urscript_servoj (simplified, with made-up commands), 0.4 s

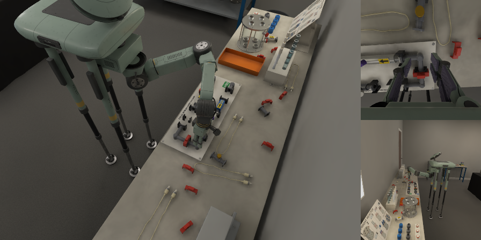R joints -40 105 84 113 74 90 -65, 648 -138 114, -1 0 -100, -14 -99 0, 46. Torso joints 619. Base. Camera 805 -709 1080, -25 53 -81, 91 41 -1
servoj([-0.6994, 1.8261, 1.4665, 1.9664, 1.2882, 1.5685, -1.1387])
rq_move(157)
set_torso([0.619])
set_base([0.000, 0.000, 0.0000])

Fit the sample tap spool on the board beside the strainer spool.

servoj([-0.5489, 1.8005, 1.5298, 1.6315, 1.3375, 1.6035, -0.8504])
